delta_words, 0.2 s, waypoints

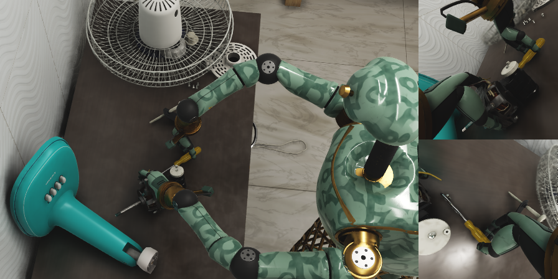R -2 1593 885, 36 86 -36, -49 51 71, 12, tips 14 25 104, 18 50 105, 4 49 105. L -87 1567 761, -14 98 11, 61 18 -77, 71, tips 4 1 103, 19 -84 106, 4 -81 105. Camera 1615, 3 86 50, 100 -3 0

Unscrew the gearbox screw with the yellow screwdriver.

R left 1 near 7 cw 6 close 12t501513496i499492497m500495498 L down 6 tipaway 0 close 15t511452490i498531502m500517499
